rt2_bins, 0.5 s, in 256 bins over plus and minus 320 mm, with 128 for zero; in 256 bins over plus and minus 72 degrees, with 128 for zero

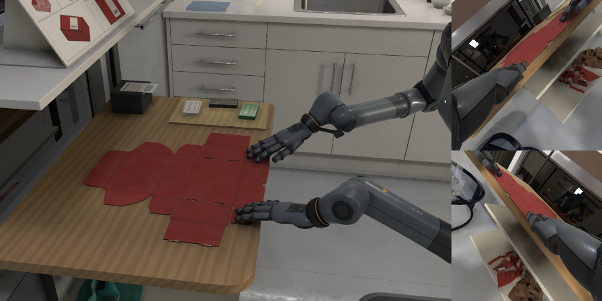R 502 -183 745, 22 10 -97, 87 44 24, 30, tips 57 103 74, 33 144 95, 6 155 99, -22 145 96. L 504 133 743, 23 -8 -97, -91 33 -25, 30, tips 57 -103 74, 34 -144 95, 6 -155 98, -22 -145 96. Base. Camera 529 997 1487, 10 -85 -51, -99 -12 1

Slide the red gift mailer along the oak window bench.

0 122 129 128 128 128 129 217 128 128 128 128 128 129 128 127 129 128 127 129 121 129 128 128 129 130 217 128 128 128 128 128 128 128 129 129 128 128 128 128 128 128
